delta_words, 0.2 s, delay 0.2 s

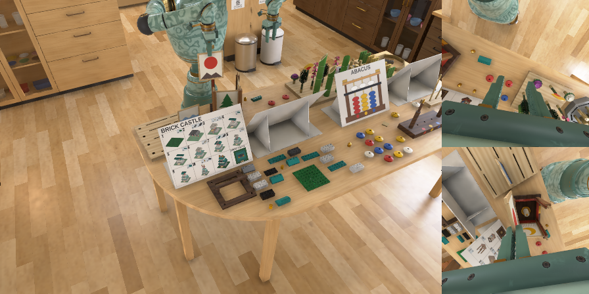R -72 766 1468, 1 100 -1, -22 1 98, 4. L 275 879 1843, 0 100 0, 80 0 60, 40. Base. Camera 1209, -1 69 72, 100 2 0

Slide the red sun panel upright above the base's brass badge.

R right 47 away 91 tipaway 1 cw 6 close 4 L right 0 B500500500
